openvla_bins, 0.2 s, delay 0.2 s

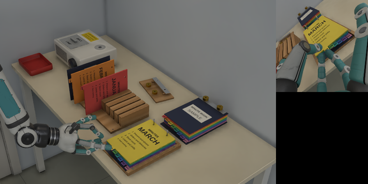R -136 165 1359, 89 11 45, -30 88 37, 13, tips 0 -12 146, 96 -32 142, 8 13 147, -10 12 147, -95 -31 142. Base. Camera 1756, 1 -82 -57

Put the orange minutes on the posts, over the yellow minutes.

123 122 132 153 124 141 20 128 127 129 130 128 127 128 128 128 128 128 128 125 127 125 128 128 128
